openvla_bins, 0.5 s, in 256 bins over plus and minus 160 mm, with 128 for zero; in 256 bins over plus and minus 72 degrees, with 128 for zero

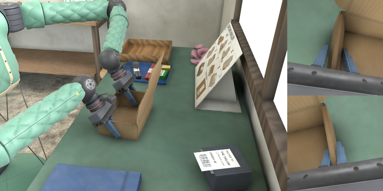R -95 137 1012, 54 79 29, -27 48 -83, 9. L -33 21 1193, 53 82 23, -31 43 -85, 36. Base. Camera 650, -1 -86 -51

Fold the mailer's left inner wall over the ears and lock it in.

128 128 128 128 128 128 16 132 114 139 132 126 125 87 128 128 128
